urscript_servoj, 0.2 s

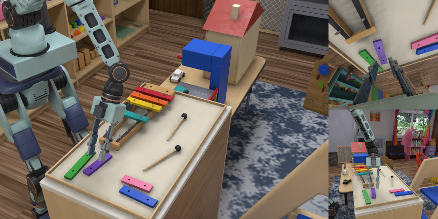R joints 2 49 10 106 121 -42 -42, 518 -78 67, 5 -46 -89, 99 14 -1, 39. Torso joints 385. Camera 1306 -585 888, -56 59 -58, 73 69 0
servoj([0.0343, 0.8520, 0.1781, 1.8437, 2.1087, -0.7380, -0.7407])
rq_move(183)
set_torso([0.385])

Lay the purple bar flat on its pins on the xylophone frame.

servoj([0.0249, 0.8572, 0.1691, 1.8470, 2.0956, -0.7268, -0.7169])
